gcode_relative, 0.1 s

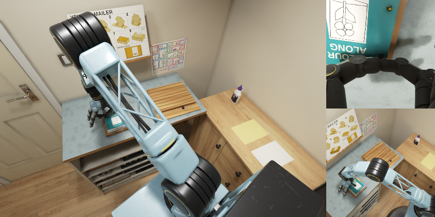R 753 36 71, 1 0 -100, 18 98 1, 0, tips 0 -11 152, 30 101 174, 0 6 154, -30 102 173. Camera -4 154 906, 51 -41 -75, -63 -78 0

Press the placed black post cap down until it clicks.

G91 G1 X0.4 Y0.1 Z5.3 A0.0 B0.0 C0.0 S0.6
M100 (thumb) 0.0 -4.2 1.9
M100 (index) 0.0 3.2 -1.8
M100 (middle) 0.0 4.6 2.7
M100 (ring) 0.0 2.4 -1.2
